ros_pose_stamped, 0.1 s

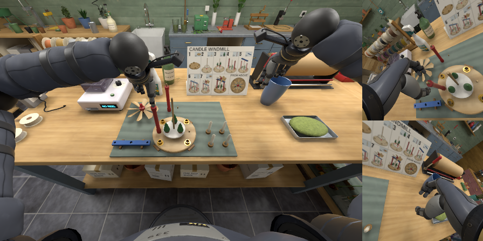R 548 -359 260, 1 0 -100, 87 -50 0, 35, tips 15 22 124, 24 72 125, 6 72 125, -10 41 66, -21 39 59. L 496 88 235, 0 -1 -100, -98 -19 0, 41, tips 15 -19 125, 24 -75 125, 7 -75 125, -10 -40 66, -22 -39 60. Base. Head -3 49. Camera 128 -4 523, 66 -3 -75, -5 -100 0
right_pose: {position: {x: 0.5479, y: -0.3588, z: 0.2599}, orientation: {x: 0.865, y: 0.501, z: 0.002, w: 0.001}}
right_gripper: {position: 0.0350}
right_thumb: {thumb_x: 0.0151, thumb_y: 0.0221, thumb_z: 0.1241}
right_index: {index_x: 0.0242, index_y: 0.0723, index_z: 0.1253}
right_middle: {middle_x: 0.0057, middle_y: 0.0719, middle_z: 0.1253}
right_ring: {ring_x: -0.0096, ring_y: 0.0407, ring_z: 0.0659}
right_little: {little_x: -0.0211, little_y: 0.0392, little_z: 0.0593}
left_pose: {position: {x: 0.4961, y: 0.0876, z: 0.2351}, orientation: {x: 0.773, y: -0.635, z: 0.003, w: 0.004}}
left_gripper: {position: 0.0411}
left_thumb: {thumb_x: 0.0153, thumb_y: -0.0186, thumb_z: 0.1246}
left_index: {index_x: 0.0242, index_y: -0.0746, index_z: 0.1254}
left_middle: {middle_x: 0.0068, middle_y: -0.0748, middle_z: 0.1248}
left_ring: {ring_x: -0.0102, ring_y: -0.0404, ring_z: 0.0659}
left_little: {little_x: -0.0217, little_y: -0.0389, little_z: 0.0597}
base: {forward: 0.0000, left: 0.0000, turn_left: 0.000}
head: {pan: -0.050, tilt: 0.849}

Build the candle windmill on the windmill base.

right_pose: {position: {x: 0.5486, y: -0.3586, z: 0.2597}, orientation: {x: 0.865, y: 0.501, z: 0.002, w: 0.001}}
right_gripper: {position: 0.0354}
right_thumb: {thumb_x: 0.0150, thumb_y: 0.0222, thumb_z: 0.1241}
right_index: {index_x: 0.0242, index_y: 0.0724, index_z: 0.1253}
right_little: {little_x: -0.0209, little_y: 0.0391, little_z: 0.0594}
left_pose: {position: {x: 0.5276, y: 0.0756, z: 0.2451}, orientation: {x: 0.751, y: -0.660, z: 0.003, w: 0.005}}
left_thumb: {thumb_x: 0.0154, thumb_y: -0.0181, thumb_z: 0.1243}
left_index: {index_x: 0.0242, index_y: -0.0755, index_z: 0.1253}
left_middle: {middle_x: 0.0068, middle_y: -0.0749, middle_z: 0.1248}
left_ring: {ring_x: -0.0103, ring_y: -0.0405, ring_z: 0.0660}
left_little: {little_x: -0.0214, little_y: -0.0388, little_z: 0.0598}
head: {pan: -0.052, tilt: 0.848}
